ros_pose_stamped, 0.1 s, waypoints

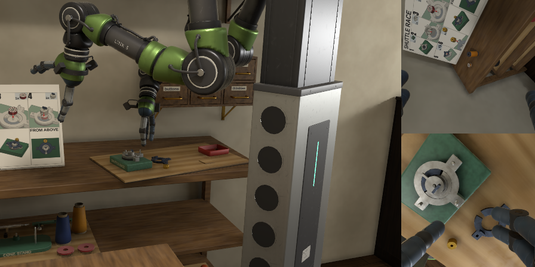R 513 -136 98, 1 -1 -100, 51 -86 1, 52, tips 0 -35 146, 12 34 146, -12 34 147. L 451 301 310, 77 0 -64, -64 0 -77, 126, tips 0 75 145, 12 -74 147, -12 -74 147. Base. Camera -605 1052 512, 58 -78 -23, -80 -60 5
right_pose: {position: {x: 0.5132, y: -0.1365, z: 0.0984}, orientation: {x: 0.964, y: 0.265, z: 0.003, w: 0.006}}
right_gripper: {position: 0.0522}
right_thumb: {thumb_x: 0.0000, thumb_y: -0.0352, thumb_z: 0.1456}
right_index: {index_x: 0.0115, index_y: 0.0341, index_z: 0.1463}
right_middle: {middle_x: -0.0115, middle_y: 0.0341, middle_z: 0.1467}
left_pose: {position: {x: 0.4505, y: 0.3007, z: 0.3099}, orientation: {x: -0.641, y: 0.641, z: -0.300, w: 0.298}}
left_gripper: {position: 0.1261}
left_thumb: {thumb_x: 0.0000, thumb_y: 0.0752, thumb_z: 0.1454}
left_index: {index_x: 0.0115, index_y: -0.0740, index_z: 0.1466}
left_middle: {middle_x: -0.0115, middle_y: -0.0740, middle_z: 0.1466}
base: {forward: 0.0000, left: 0.0000, turn_left: 0.000}

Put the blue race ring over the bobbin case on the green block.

right_pose: {position: {x: 0.4948, y: -0.1911, z: 0.0496}, orientation: {x: 0.968, y: 0.250, z: -0.001, w: -0.001}}
right_gripper: {position: 0.0542}
right_thumb: {thumb_x: 0.0000, thumb_y: -0.0356, thumb_z: 0.1455}
right_index: {index_x: 0.0115, index_y: 0.0347, index_z: 0.1462}
right_middle: {middle_x: -0.0115, middle_y: 0.0349, middle_z: 0.1466}
left_pose: {position: {x: 0.4505, y: 0.3005, z: 0.3099}, orientation: {x: -0.641, y: 0.641, z: -0.299, w: 0.298}}
left_index: {index_x: 0.0115, index_y: -0.0741, index_z: 0.1465}
left_middle: {middle_x: -0.0115, middle_y: -0.0741, middle_z: 0.1465}
base: {forward: 0.0000, left: 0.0001, turn_left: 0.000}
